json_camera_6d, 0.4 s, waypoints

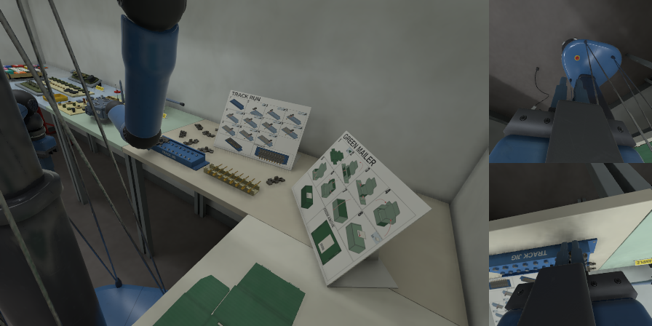R -444 -78 1092, 21 55 81, -83 -34 45, 8. L -633 32 759, -9 87 49, 99 11 -2, 17. Base. Camera 547, 9 -87 -49
{"right": {"position": [-0.444, -0.078, 1.092], "rotation": [-0.522, 0.762, -0.383, -0.826, -0.341, 0.448], "gripper": 0.008}, "left": {"position": [-0.633, 0.032, 0.759], "rotation": [0.071, -0.486, 0.871, 0.993, 0.114, -0.017], "gripper": 0.017}, "base": [0.000, 0.000, 0.000]}

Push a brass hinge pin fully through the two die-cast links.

{"right": {"position": [-0.434, -0.084, 1.105], "rotation": [-0.520, 0.767, -0.376, -0.826, -0.341, 0.448], "gripper": 0.000}, "left": {"position": [-0.632, 0.031, 0.760], "rotation": [0.071, -0.486, 0.871, 0.993, 0.115, -0.016], "gripper": 0.017}, "base": [0.000, 0.000, 0.001]}
